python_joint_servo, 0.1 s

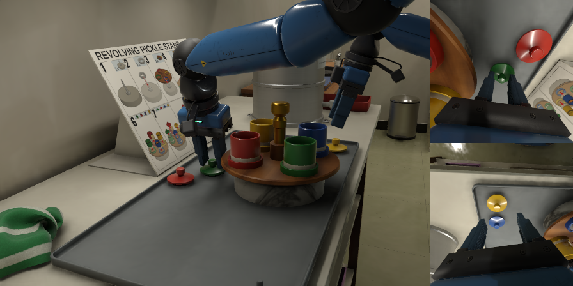R joints 12 -14 122 7 -92 -23, 399 -252 89, 28 7 -96, -22 97 1, 66. L joints -18 39 41 17 -75 -76, 616 -21 38, 0 -29 -96, 100 -1 0, 31. Torso joints 740. Base. Camera 272 686 324, 41 -86 -30, -91 -42 -3
right.servo_j([0.202, -0.248, 2.122, 0.126, -1.605, -0.406])
right.gripper.move(0.066)
left.servo_j([-0.310, 0.677, 0.716, 0.294, -1.311, -1.331])
left.gripper.move(0.031)
torso.move(0.740)
base.move(0.000, 0.000, 0.000)

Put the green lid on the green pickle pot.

right.servo_j([0.214, -0.247, 2.107, 0.123, -1.590, -0.420])
left.servo_j([-0.309, 0.678, 0.715, 0.294, -1.311, -1.332])
